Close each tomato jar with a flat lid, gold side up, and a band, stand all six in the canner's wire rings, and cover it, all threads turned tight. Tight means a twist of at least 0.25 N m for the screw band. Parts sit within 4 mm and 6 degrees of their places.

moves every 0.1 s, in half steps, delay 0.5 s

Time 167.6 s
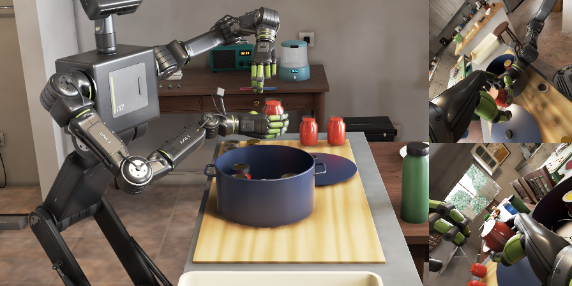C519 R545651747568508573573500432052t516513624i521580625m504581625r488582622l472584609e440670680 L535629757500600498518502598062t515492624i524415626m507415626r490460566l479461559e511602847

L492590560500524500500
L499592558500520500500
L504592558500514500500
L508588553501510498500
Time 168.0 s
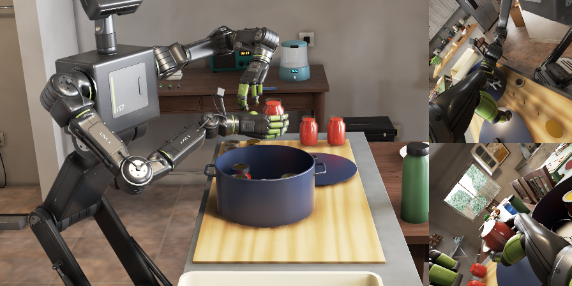C519 R545652747568508573573500432052t516513624i521580625m504581625r488582622l472584609e440670680 L526650773499600498552502586062t515492624i524415626m507415626r490460566l479461559e505612856

L510580548501508498500
L508562538
L504542526500502500500
L501520513
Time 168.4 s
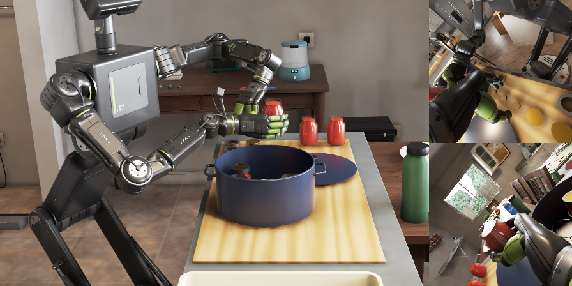C519 R545651747568508573573500432052t515513624i520580625m504581625r487583622l472584609e440670680 L525670786498600499567502575062t515492624i524415626m507415626r490460566l479461559e500618860

Rt502537491m500490498l502495501 L498504504
hold
hold
Rl501497500
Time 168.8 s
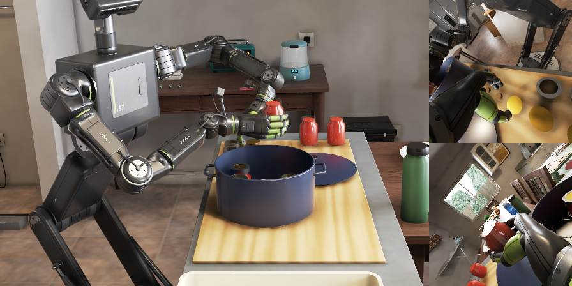C519 R545652747568508573573500432052t515513624i520580625m504581625r487583622l472584609e440670680 L527688797499600499571502571062t515492624i524415626m507415626r490460566l479461559e498619862

hold
hold
L499514497
Rr501494499l502496501 L500530496
L500534496
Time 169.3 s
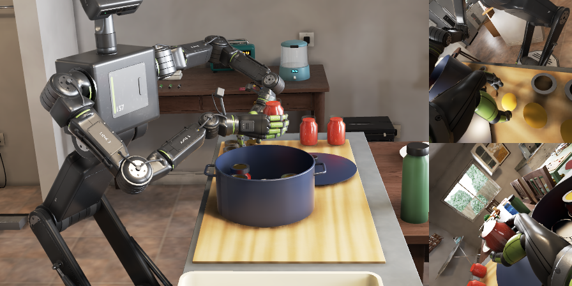C519 R545652747568508573573500432052t515513624i520580625m504581625r487583622l472584609e440670680 L527691799498600499571502570062t515492624i524415626m507415626r490460566l479461559e498619861

L500532496498500499500
L499526497
Ri500480497l501497500 L498516499
L498506499
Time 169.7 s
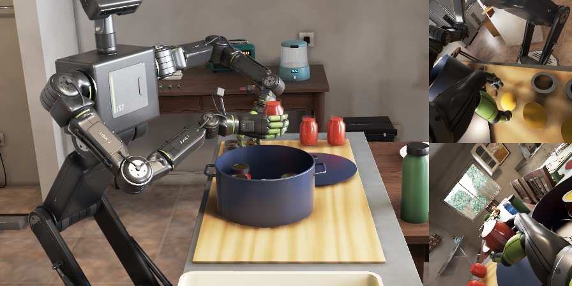C519 R545652747568508573573500432052t515513624i520580625m504581625r487583622l472584609e440670680 L528694799498600499571502570062t515492624i524415626m507415626r490460566l479461559e499619861

hold
hold
L496496500t500495500i500505500m500505500
hold
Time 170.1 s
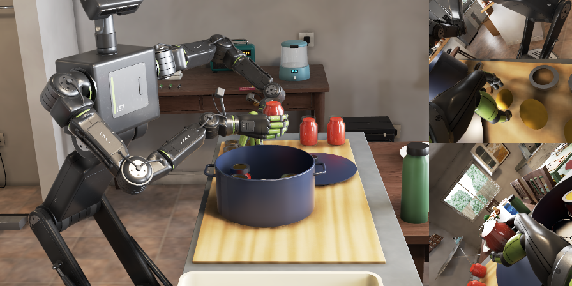C519 R545652747568508573573500432052t515513624i520580625m504581625r488583622l472584609e440670680 L528700798498600499571502570062t515492624i524415626m507415626r490460566l479461559e502618858

Lt500495500m500505500
Lt500496500i500505500m500505500
Lt500496500i500504500
Lt500499500i500501500m500501500r500500499
Lt500499500i500501500m500501500
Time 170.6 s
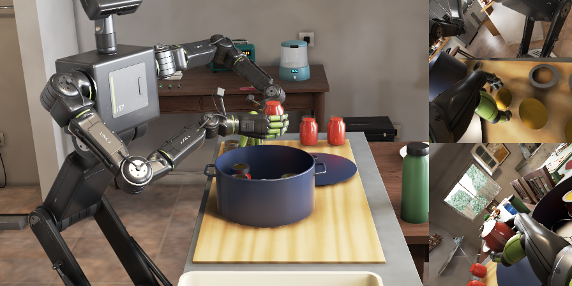C519 R545652747568508573573500432052t515513624i521580625m504581625r488583622l472584609e440670680 L528701798499600499571502570060t515491624i524416626m507416626r490460566l479461559e502618858

Lr500500498l500500499
hold
Lt500498500
hold
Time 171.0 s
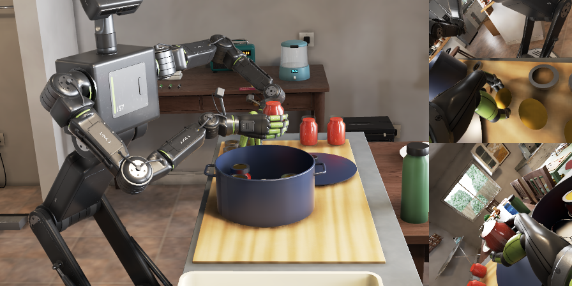C519 R545652747568508573573500432052t515513624i521580625m504581625r488583622l472584609e440670680 L528701798499600499571502570048t515485624i524422626m507422626r490460566l479461559e502618858

hold
L497478497
L495458491501498498500
L492434479501494498500
L486414466500490500500
L482402455500484500500
L481398448500482500500
Rr500494499l501496501 L484396445500480500500
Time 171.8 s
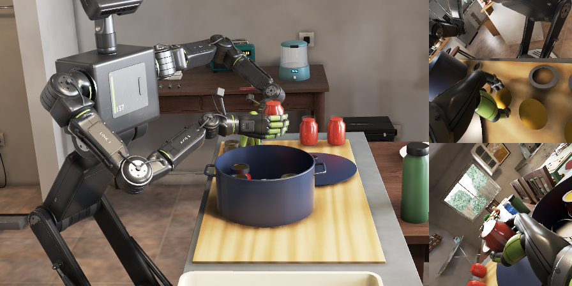C519 R545652747568508573573500432052t515513624i521580625m504581625r488583622l472584609e440670680 L528700798499600499571502570048t515485624i524423626m507422626r490460564l479461558e502618859

L488396441500480500500
L495398439500478500500
L504400439500478500500
L513400438500478500500
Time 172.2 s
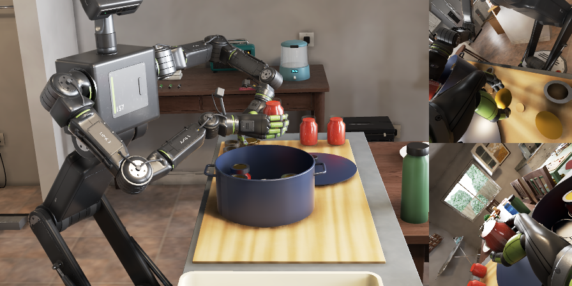C519 R545651747568508573573500432052t515513624i521580625m504581625r488583622l472584609e440670680 L526683791499600499566502575048t515485625i524423626m507422626r490460564l479461558e498619862

L521402435500478500500
L526406433500478500500
L533410433500478500500
L538412431500478500500e540452441
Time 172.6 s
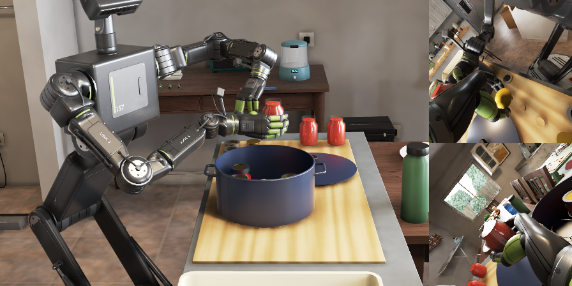C519 R545652747568508573573500432052t515513624i520580625m504581625r487583621l472584609e440670680 L524663780500600499555501583048t515485624i524423626m507422626r490460564l479461558e501616860

L542422431500480500500e536448437
L543452429498482499500e531456437
L542488433498484499500
L528520455
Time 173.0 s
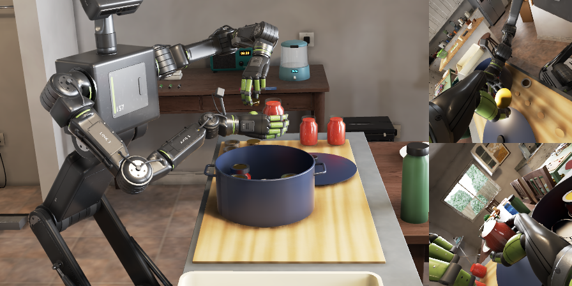C519 R545652747568508573573500432052t515513624i520580625m504581625r487583621l472584609e440670680 L529640765500600499539501592048t515485624i524423626m507422626r490460564l479461558e510609850

L510540482501494498500
L499530497
hold
L496498500498500499500
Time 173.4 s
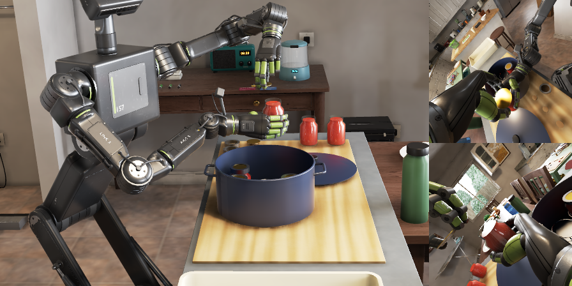C519 R545652747568508573573500432052t515513624i520580625m504581625r487583621l472584609e440670680 L538625752499600499527501596048t515485625i524423626m507422626r490460564l479461558e518599837

hold
hold
hold
hold
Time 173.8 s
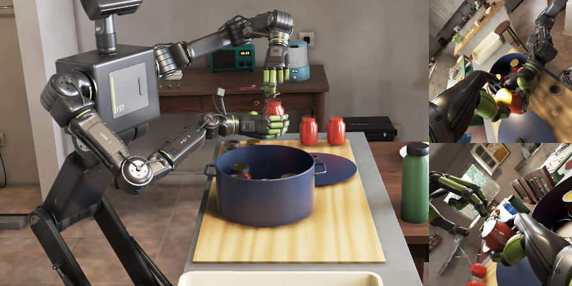C519 R545652747568508573573500432052t515513624i520580625m504581625r487583621l472584609e440670680 L543631744499600499520501598048t515485624i524423626m507422626r490460564l479461558e520599833

L501506494504500500500
L502516486508500501500
L502518486
L499512491
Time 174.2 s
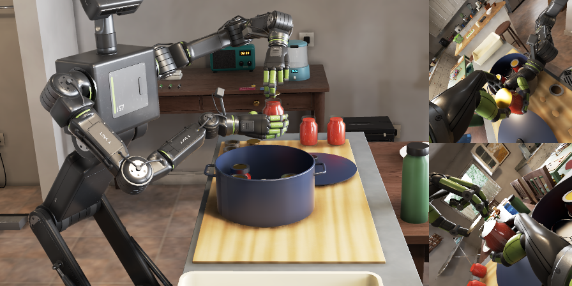C519 R545652747568508573573500432052t515513624i520580625m504581625r487583621l472584609e440670680 L543631744500600498520502598048t515485625i524423626m507422626r490460564l479461558e520600833

L498508499
L495506502
L496504500
hold
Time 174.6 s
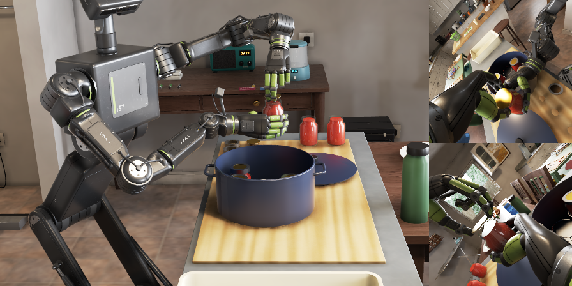C519 R545652747568508573573500432052t515513624i520580625m504581625r487583621l472584609e440670680 L544633742499600502520498598048t515485624i524423626m507422626r490460564l479461558e521599831

Lt500499500
Lt500501500i500499500m500499500
Lt500503500i500496500m500496500
Lt500505500i500494500m500494500
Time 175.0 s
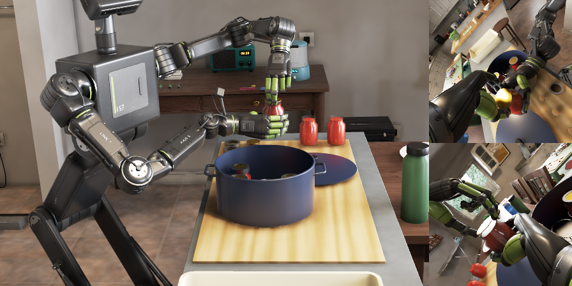C519 R545652747568508573573500432052t515513624i520580625m504581625r487583621l472584609e440670680 L544636742499600502520498598048t515485624i524423626m507423626r490460564l479461558e522600831

Lt500507500i500493500m500493500r500500501l500500501
Lt500504500
Lr500500501
hold
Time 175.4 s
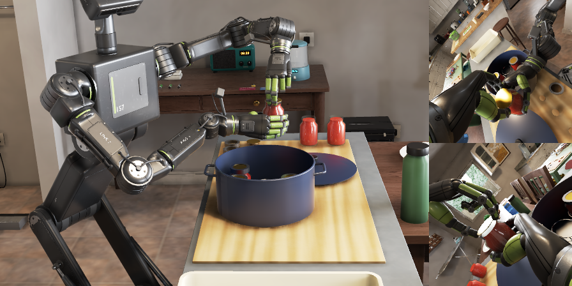C519 R545652746568508573573501432052t515513624i520580625m504581625r487583621l472584609e440670680 L544636742499600502520498598049t515486625i524422626m507422626r490460564l479461558e522600830

hold
L497470501t500502500i500498500m500498500
L497440503501502498500
L492412509501506498500e495466491
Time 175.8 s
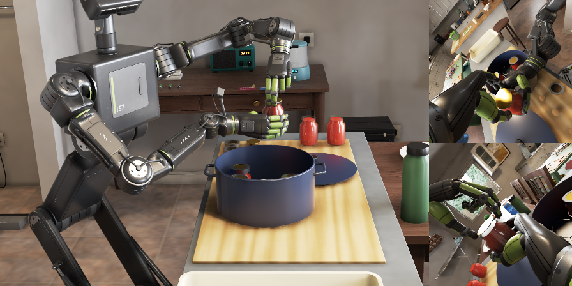C519 R545651747568508573573500432052t515513624i520580625m504581625r487583621l472584609e440670680 L544636742499600502520498598063t515492625i524415626m507415626r490460565l479461559e522600830

L484412523502508501500
L472466551500510500500
L463534576500512500500
L461574588500512500500
L460582585500512500500
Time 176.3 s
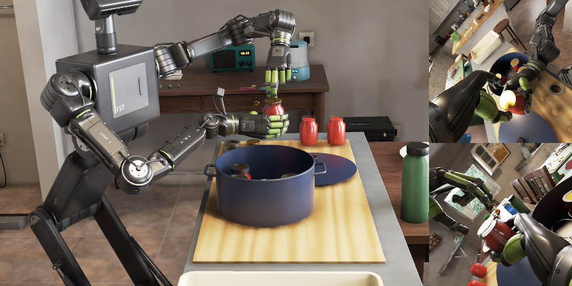C519 R545652747568508573573500432052t515513624i520580625m504581625r487583621l472584609e440670680 L544628743499600502521498598066t515494625i524413626m507413626r490460566l479461559e522598830

L459584580499512502500
L461582577500514500500
L460582579500514500500
L460580579500514500500
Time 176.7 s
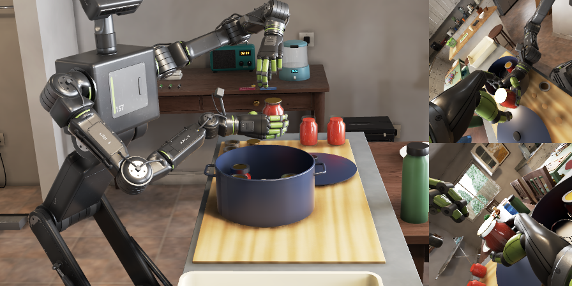C519 R545652746568508573573500432052t515513624i520580625m504581625r487583621l472584609e440670680 L539626755500600502528498596066t515494625i524413626m507413626r490460566l479461559e518599837

L461580581500514500500
L462580579500514500500e428538546
L462582579500512500500e426538542
L463580578500512500500
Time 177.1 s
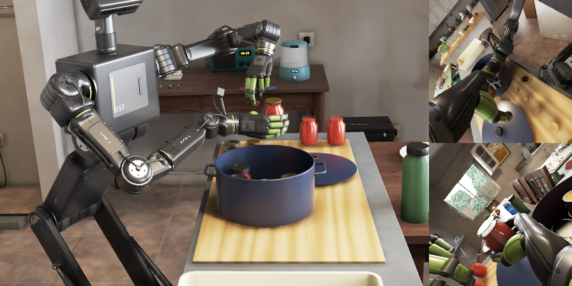C519 R545652747568508573573500432052t515513624i520580625m504581625r487583621l472584609e440670680 L531644772500600501537499593066t515494625i524413626m507413626r490460566l479461559e508611853

Rl502497500 L460582579500512500500
L462582579500512500500
L463576578500512500500e435514520
L465572572500510500500e444516513
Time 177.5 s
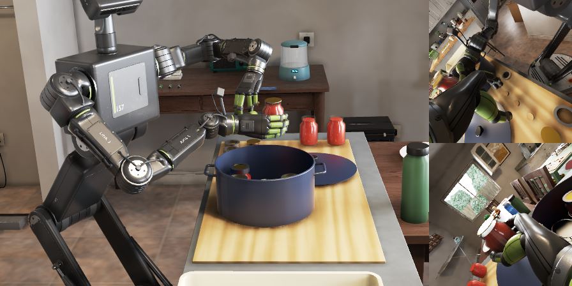C519 R545651747568508573573500432052t515513624i520580625m504581625r487583621l472584609e440670680 L522663790500600501546499589066t515494625i524413626m507413626r490460566l479461559e492620865

L472556555500506500500
L479540539500504500500
L490518519
L495504507
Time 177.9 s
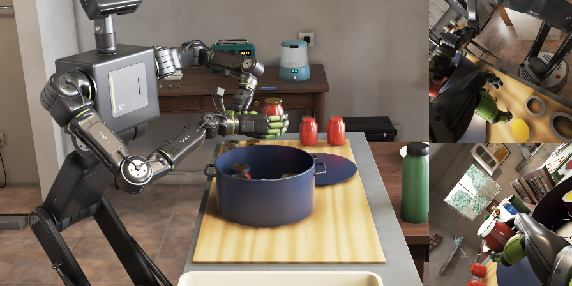C519 R545651747568508573573500432052t515513624i520580625m504581625r487583621l472584609e440670680 L514681807500600500554500584066t515494625i524413626m507413626r490460566l479461559e476625872

hold
hold
hold
Rr501494499l500496501
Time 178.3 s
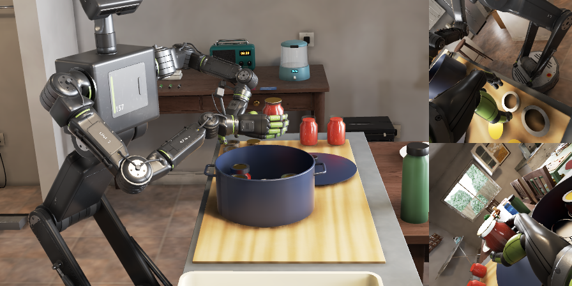C519 R545651747568508573573500432052t515513624i520580625m504581625r487583621l473584609e440670680 L509693818500600500558500582066t515494625i524413626m507413626r490460566l479461559e466627874

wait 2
L500512496
Rl502497500 L502528494
L502534494502502501500
L502532496
L498526499500500500500
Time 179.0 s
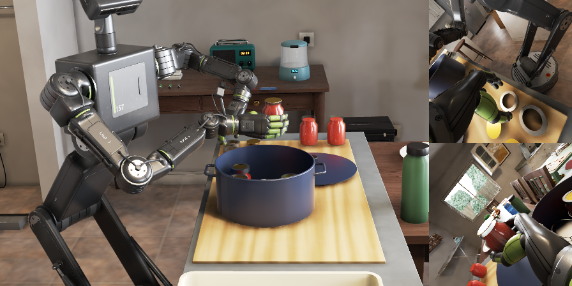C519 R545651747568508573573500432052t515513624i520580625m504581625r487583621l472584609e440670680 L509693818500600500558500582066t515494625i524413626m507413626r490460566l479461559e466627874

L498516499
L496506498
hold
hold
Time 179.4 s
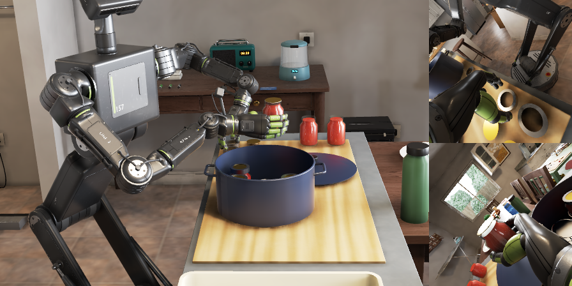C519 R545651747568508573573500432052t515513624i520580625m504581625r487583621l472584609e440670680 L510698818500600500558500581066t515494625i524413626m507413626r490460566l479461559e469626874

Lt500494500i500505500m500506500
Lt500488500i500511500m500511500
Lt500499500i500499500m500501500
Lt501493500i500502500m500503499r500500499
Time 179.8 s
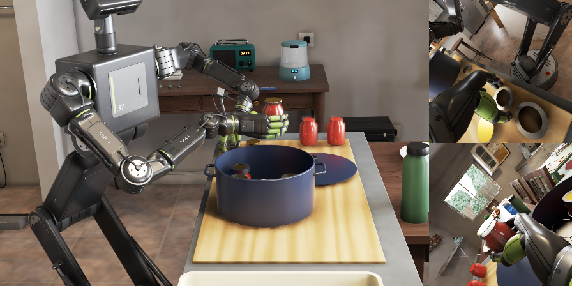C519 R545651747568508573573500432052t515513624i520580625m504581625r487583621l472584609e440670680 L510702817500600500558500581066t515494625i524413626m507413626r490460566l479461559e471626873

Lt501482498i499508499m499507498r500500497l500500498
L498498499t502471494i499515498m499514496l501500497
Li499514498r500500497
Rl500496501 Lt502471493i499517497m500516496r500500497l501499498
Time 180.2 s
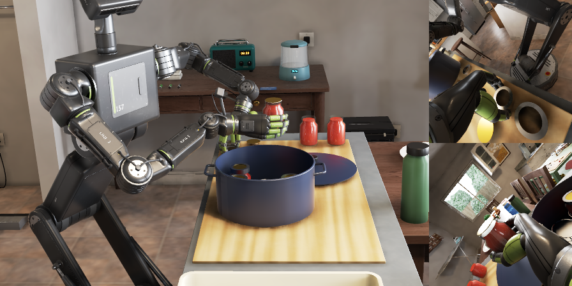C519 R545651747568508573573500432052t515513624i520580625m504581625r487583621l472584609e440670680 L510702817500600500558500581054t515488625i524419626m507420626r490460566l479461559e471626873

Ll500500498
Li498516498m500515497r500500497l500500498
Li498515498l500500498
L498494499t502473494i498514498m500513497r500499497l500499498
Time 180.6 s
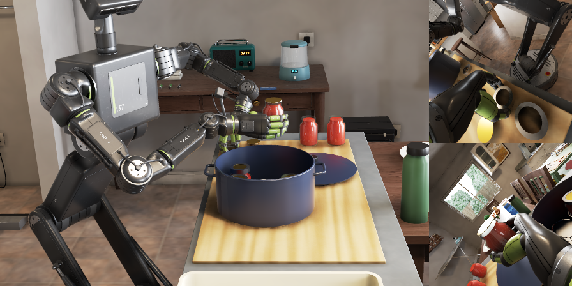C519 R545651747568508573573500432052t515513624i520580625m504581625r487583621l472584609e440670680 L510702818500600500558500581051t515485624i524418625m506420625r490460563l479461557e471626873

L500478496t502475494m500513497l500499498e493506501
Rl501497500 L503458488500498500500t502475495i499513498l500499498
L511436468501494498500t502476495m500512497r499499499
L518422447500488500500m500512498l500499499
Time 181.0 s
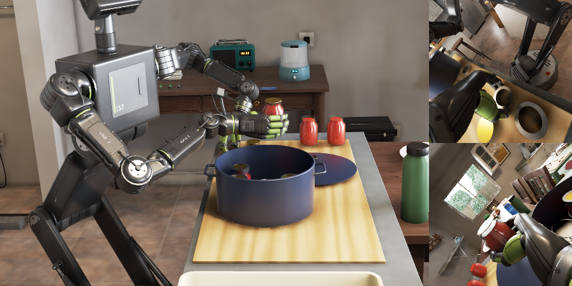C519 R545652747568508573573500432052t515513624i520580625m504581625r487583621l472584609e440670680 L510702817500600500558500581051t515485624i524419625m506420625r490460560l479460554e471626873

L525414432500478500500t502477496i499512499r500499499
Rl501496501 L530410424500466500500r500499499e533498490
L531410422500452500500r500498499e531498489
L531410422501440498500m500511497e528494490
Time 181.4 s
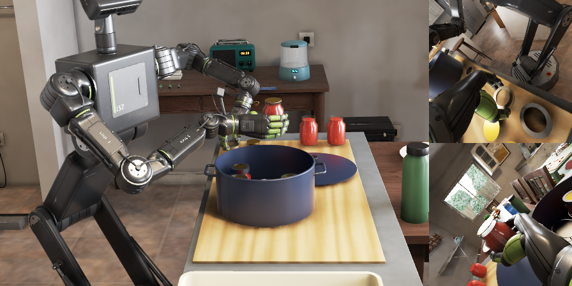C519 R545651747568508573573500432052t515513624i520580625m504581625r487583621l472584609e440670680 L511696816500600500557500582051t515486624i524419625m506420625r490459557l478459552e470627873

L528414425501428498500e523494492
Rl501497500 L527418427501418498500e525490493
L524426434498416499500e528486490
L521434441498416499500t502475495m499512497e540484482
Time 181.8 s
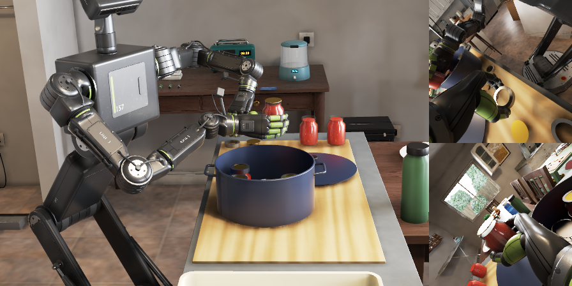C519 R545651747568508573573500432052t515513624i520580625m504581625r487583621l472584609e440670680 L517678801500600501540499592051t515486624i524419625m507420625r490458556l478458551e476626872

L520438448499416497500
L519444451501416498500
L516444452501414498500t503474495i498513498
L515448454499414497500
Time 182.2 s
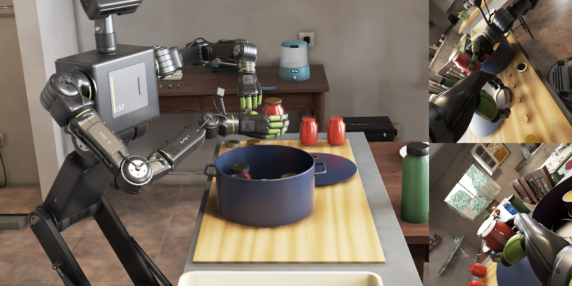C519 R545652747568508573573500432052t515513624i520580625m504581625r487583621l472584609e440670680 L524660785500600502487498599051t515486624i524419625m507421625r490457556l478458551e482624870

L517448455499412497500e592440411
L516450457499412497500e586430395
L515450459501412498500
Rl501496501 L514452458501412498500e556422378
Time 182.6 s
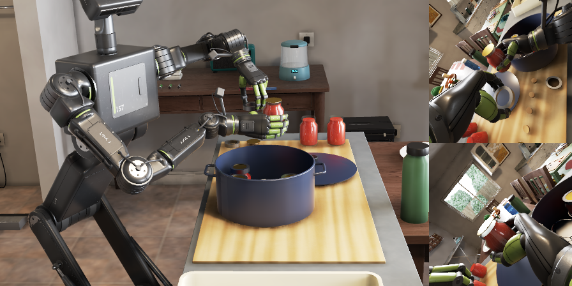C519 R545652747568508573573500432052t515513624i520580625m504581625r487583621l472584609e440670680 L529648774500600503432498573051t515486624i524419625m506421625r490457556l478458551e494618864

L514454456501412498500t501474494e531406385
L514456456501412498500e506392389
L516458457502414496500e488396391
Rl502497500 L517460455502414496500t501474495e475406390
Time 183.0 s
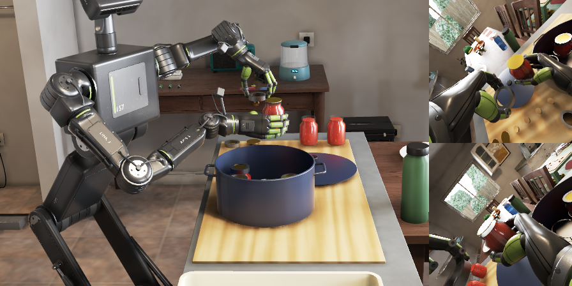C519 R545651747568508573573500432052t515513624i520580625m504581625r487583621l472584609e440670680 L534637765500600502402500517051t515486624i523419625m506421625r490457556l478458551e514606846

L519472450500414496500e472424386
L521490446500414496500e474450382
L515516459499428497500t502476496e479472402
L508536477499448497500e489494434
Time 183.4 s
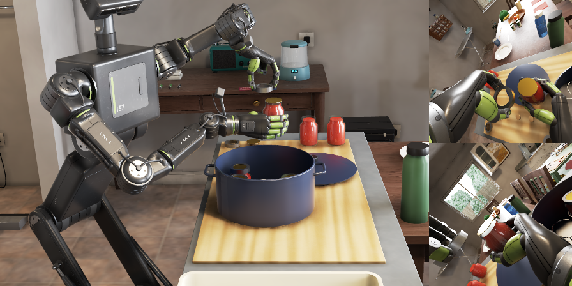C519 R545652746568508573573500432052t515513624i520580625m504581625r487583621l472584609e440670680 L538628755499600503411501454051t515486624i523419625m506421625r490457556l478458551e521586820

L501528492499472497500t502476496i499512499m501511498e499504467
hold
L496498500
L496498500500500500500
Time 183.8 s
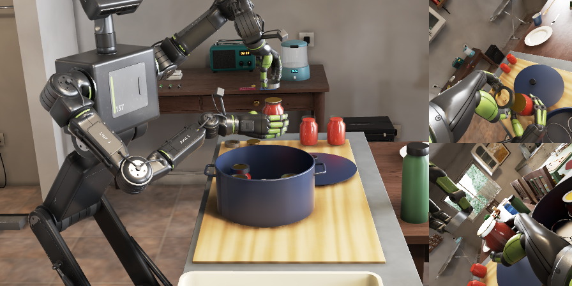C519 R545651747568508573573500432052t515513624i521580625m504581625r487583621l473584609e440670680 L542624746499600504450503414051t514486624i523419625m506421625r490457556l478458551e516569796

Rl500496501
hold
hold
hold
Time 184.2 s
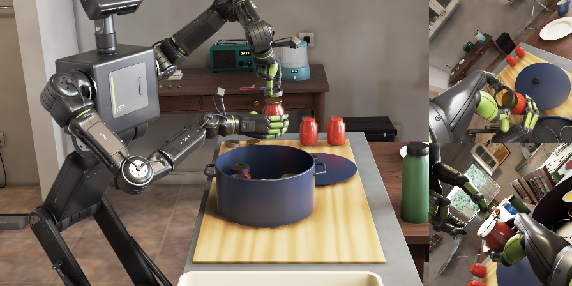C519 R545652747568508573573500432052t515513624i521580625m504581625r487583621l473584609e440670681 L543629743499600503473503404051t514486624i524419625m507420625r490457556l478458551e515568787

Rl502497500 L500500496502500510500
L506504492507500520500
L507508490510498524500e499512461
L505510493510498522500e492504457
L502510496506500516500e494504469
